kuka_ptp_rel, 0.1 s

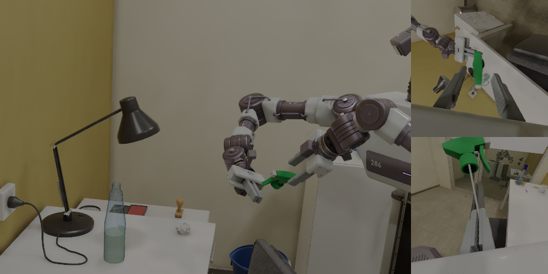R joints 52 78 -77 117 -2 24 -137, 482 -188 972, 41 89 -19, 87 -33 36, 3. L joints 91 24 -65 105 -68 14 144, 477 -85 1087, -2 -72 -70, 56 57 -60, 52. Torso joints 680. Camera 1583 833 1575, -63 -73 -28, -77 64 7

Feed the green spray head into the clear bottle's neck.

R: PTP_REL {A1 -0.01, A2 -0.03, A3 0.00, A4 0.15, A5 0.01, A6 -0.17, A7 -0.02}
R: GRIP(0.0)
L: PTP_REL {A1 -0.02, A2 0.09, A3 0.10, A4 0.35, A5 -0.02, A6 -0.06, A7 0.26}
